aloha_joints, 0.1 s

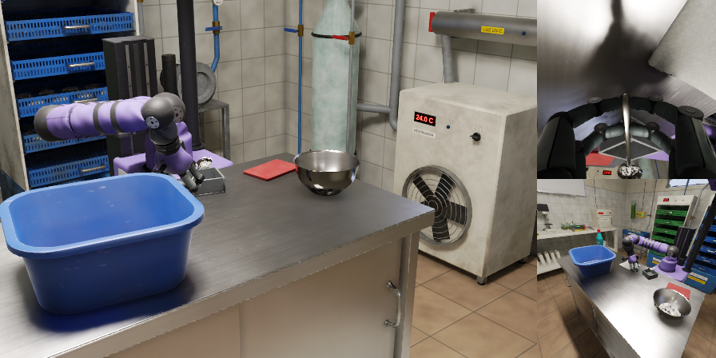R joints 84 85 103 115 -57 98 -172, 381 -134 31, -19 32 -93, -87 -49 2, 6, tips 18 -12 130, 18 10 130, -18 10 131, -18 -10 131. Torso joints 512. Camera 1691 -851 619, -75 57 -35, 61 80 -1
[1.459, 1.478, 1.798, 2.013, -1.003, 1.711, -3.009, 0.05, 0.018, -0.012, 0.130, 0.018, 0.010, 0.130, -0.018, 0.010, 0.131, -0.018, -0.010, 0.131, 0.512]

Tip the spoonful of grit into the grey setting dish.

[1.460, 1.486, 1.803, 2.013, -1.007, 1.722, -3.007, 0.00, 0.018, -0.004, 0.125, 0.018, -0.002, 0.122, -0.018, -0.003, 0.123, -0.018, 0.003, 0.123, 0.511]
